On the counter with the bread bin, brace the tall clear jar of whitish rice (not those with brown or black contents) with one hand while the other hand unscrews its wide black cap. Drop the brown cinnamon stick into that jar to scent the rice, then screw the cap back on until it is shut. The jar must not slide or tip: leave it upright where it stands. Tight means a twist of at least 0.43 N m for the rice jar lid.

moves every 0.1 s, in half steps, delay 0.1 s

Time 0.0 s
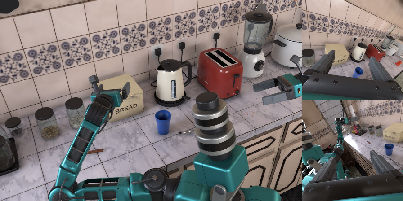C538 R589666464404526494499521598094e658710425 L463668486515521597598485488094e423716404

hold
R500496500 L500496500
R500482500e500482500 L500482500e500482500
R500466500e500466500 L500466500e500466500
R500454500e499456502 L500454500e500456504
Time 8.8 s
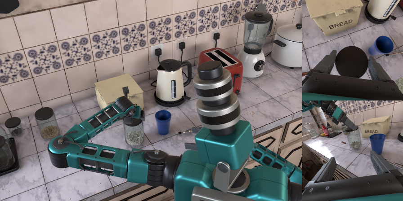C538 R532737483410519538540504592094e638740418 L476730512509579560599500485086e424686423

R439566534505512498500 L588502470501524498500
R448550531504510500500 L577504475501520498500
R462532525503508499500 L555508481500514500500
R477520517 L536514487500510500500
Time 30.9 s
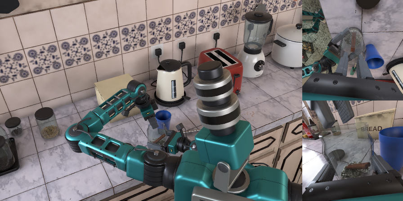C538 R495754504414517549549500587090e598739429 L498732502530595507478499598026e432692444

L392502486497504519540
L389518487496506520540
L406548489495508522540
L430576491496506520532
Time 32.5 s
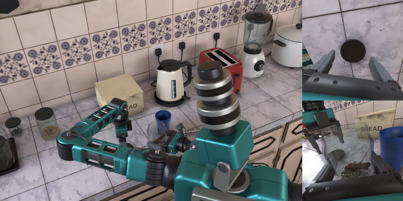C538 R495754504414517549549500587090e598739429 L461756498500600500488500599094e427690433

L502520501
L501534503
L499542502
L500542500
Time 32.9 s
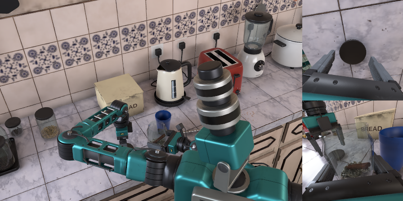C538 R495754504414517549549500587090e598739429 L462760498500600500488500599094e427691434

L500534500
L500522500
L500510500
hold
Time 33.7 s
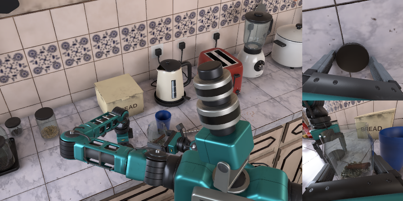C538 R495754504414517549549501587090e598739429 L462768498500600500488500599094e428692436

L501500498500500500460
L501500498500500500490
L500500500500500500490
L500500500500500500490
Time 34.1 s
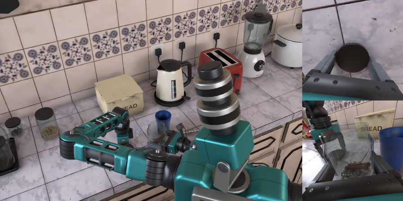C538 R495754504414517549549500587090e598739429 L462768498500600500488500599085e428692436

hold
L500500500
hold
hold
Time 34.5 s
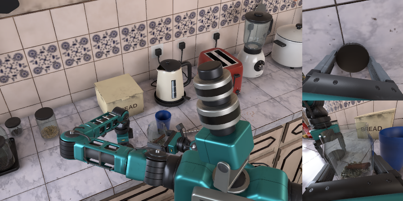C538 R495754504414517549549500587090e598739429 L462768498500600500488500599085e428692436

hold
hold
hold
L500490500
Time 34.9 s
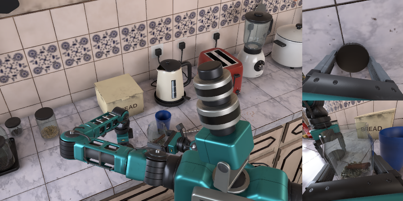C538 R495754504414517549549500587090e598739429 L462768498500600500488500599085e428692436

L500478500
L502454501
L504432500
L509414500500502500500
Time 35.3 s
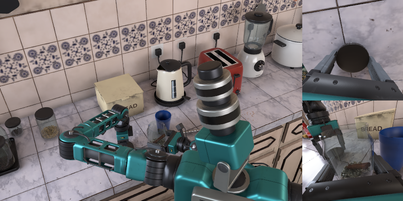C538 R495754504414517549549501587090e598739429 L462763498500600500488500599085e428691435

L513404500500504500500
L515398501500506500500
L521402502
L538422504499504502500
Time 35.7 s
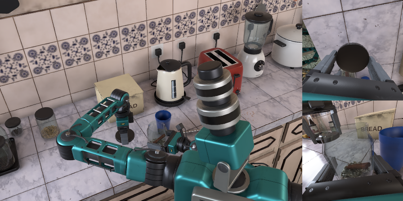C538 R495754504414517549549500587090e598739429 L464742498500600501491499600085e427690434

L560444507499506502500
Re500500500 L581470509500506500500e529508561
L598488511498504499500
L602498513500504500500
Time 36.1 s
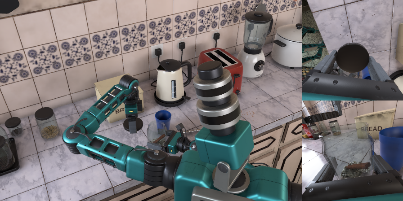C538 R495754504414517549549500587090e598739429 L477729499500600500494500600085e432692444

L594506511500504500500
L571510506501504498500
L547514504
L523514503
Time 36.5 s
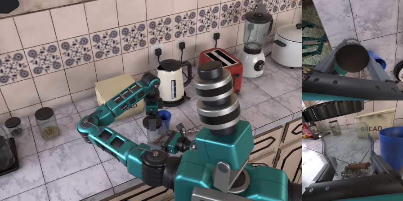C538 R495754504414517549549501587090e597739429 L497730502499600500497500600085e441694457

L506512501
hold
hold
L500500500
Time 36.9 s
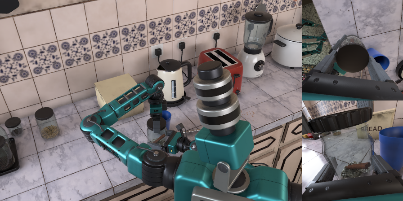C538 R495754504414517549549500587090e598739429 L500732502500600500497500600085e443695459

hold
hold
hold
hold
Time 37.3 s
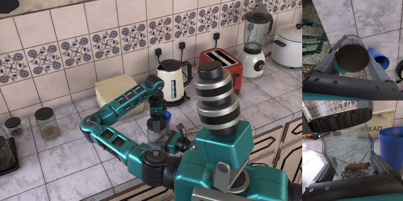C538 R495754504414517549549501587090e598739429 L499732502500600501497499600085e442695459

hold
hold
hold
hold
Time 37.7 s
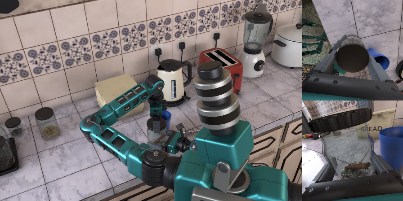C538 R495754504414517549549500587090e598739429 L499732502500600501497499600085e442695459

L503502499
L503504499
L503508499
L504512497
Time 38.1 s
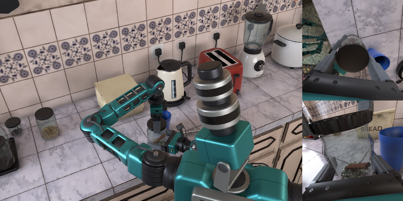C538 R495754504414517549549500587090e598739429 L500733502500600501497499600085e443695459

L503514499
L502514501
L500512500
hold
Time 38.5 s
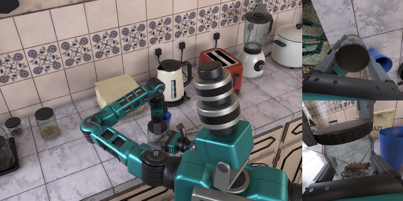C538 R495754504414517549550500587090e598739429 L500736502500600500497500600085e443696459

L500506500
L500506500500506500500
L500506500500528500500
L501506498500556500500
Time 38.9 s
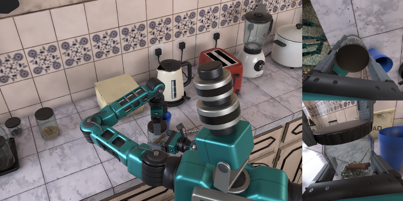C538 R495754504414518549550500587090e598739429 L500736502500600500502500600085e442696459

L501506498499584502500
L501506498499602502500
L500506500500608500500
L501508498500610500500e500496500
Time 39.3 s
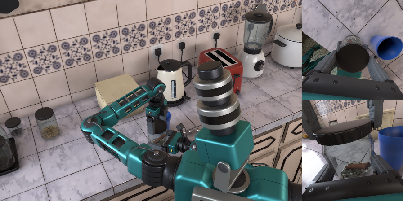C538 R495754504414517549550500587090e598739429 L500736502500600500562500579085e443696459

L501506498500610500500e500492500
L501508498500612500500
L500508500500610500500
L500508500500610500500
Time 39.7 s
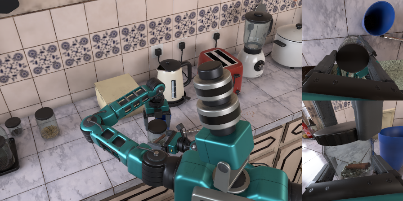C538 R495754504414518549550500587090e598739429 L500736502500600500598500518085e442696459

L500508500500610500500
L498508499500610500500
L498508499499610502500
L500508500499612502500
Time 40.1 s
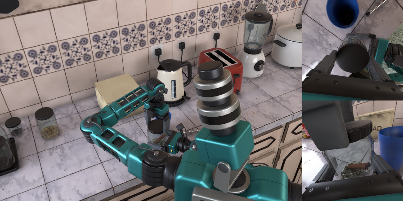C538 R495754504414518549550500587090e598739429 L500736502501600500573500432085e442696459

L500508500499612502500
L500508500500610500500
L500508500500610500500
L500508500500610500500e498496499
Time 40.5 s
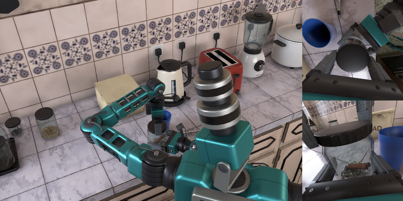C538 R495755504414518549550501587090e598739429 L500736502500600500499500400085e443697459

L500508500500610500500e500494500
L500508500500610500500
L500508500500612500500
L500508500500608500500
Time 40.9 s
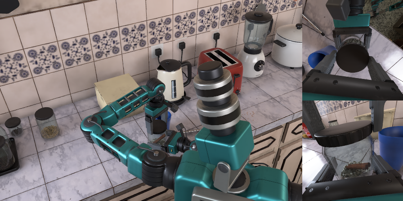C538 R495755504414518549550501587090e598739429 L500736502500600500425500433085e443696459

L500508500500596500500
L500508500500584500500
L502508501500570500500
L502506501500554500500
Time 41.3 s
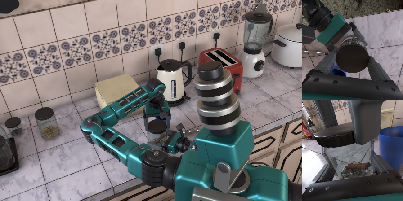C538 R495754505415517550551501586090e597738429 L500736502500600500400500493084e443696459

L502506501500534500500
L503506499501518498500
hold
L502506496498512499500
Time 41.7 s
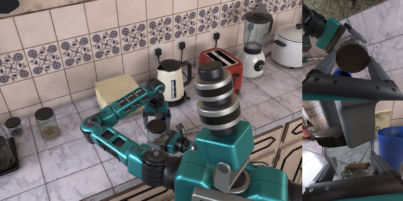C538 R495754505416517551552500585090e597738430 L500736502500600501400500509084e443696459

hold
hold
hold
L504506497498512499510
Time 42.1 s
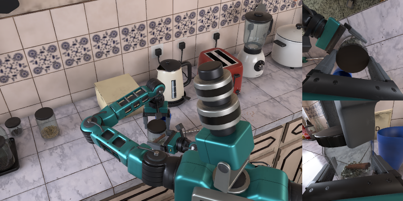C538 R495754505416517551552501585090e597738430 L500736502500600501400500509084e443696459

hold
hold
hold
hold
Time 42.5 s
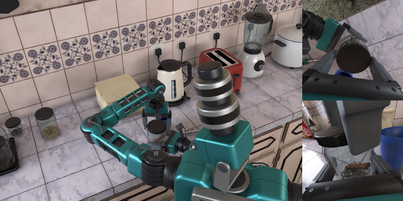C538 R495754504414517548549501587090e597738429 L500737502500600500401500512094e443697459

L498498499500502500500
L498498499500496500500
L500498500500486500500
L500498500500470500500
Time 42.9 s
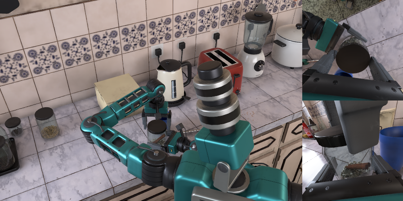C538 R495754504414518548549501587090e598739429 L500737502500600500401500512094e443697459

L500496500500448500500
L500496500500430500500
L501496498500420500500e498496499
L501496498500418500500
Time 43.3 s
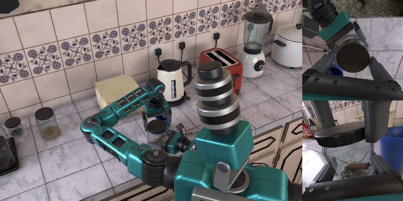C538 R495754504414518549549500587090e598739429 L500736502500600500403500475094e443697459

L500496500500418500500
L500498500497418496500
L503500499496418491500
L504500497492418485500
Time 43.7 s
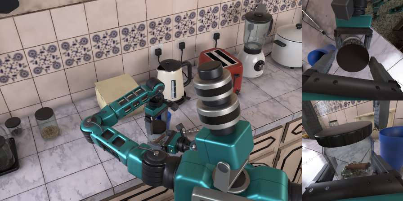C538 R495754504414518549549500587090e598739429 L500736502501600499437500423094e442696459

L504500500491420477500
L504500502496422473500
L504500502500422470500
L505500503502422470500
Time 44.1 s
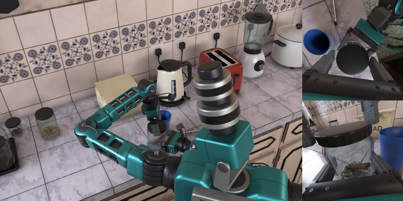C538 R495754504414518549549500587090e598739429 L501736502520598501501501400094e438696454

L504500505509422471500
L503498504512424473500
L500498504516424474500
L499500506518424478500
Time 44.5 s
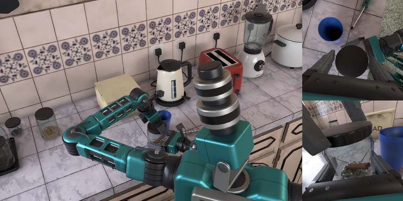C538 R495754504414518549549500587090e598739429 L502736503534591525557501418094e430693441

L497500505519428481500
L496498503517438484500
L497498501515456490500
L499498502510474494500
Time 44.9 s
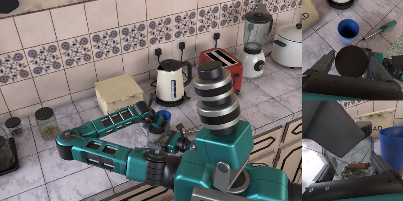C538 R495754504414518549549500587090e597739429 L501736504526581552590500455094e427689433

L500500500504488497500
L500502500500496500460
L500502500500500500460
L500500500500500500460
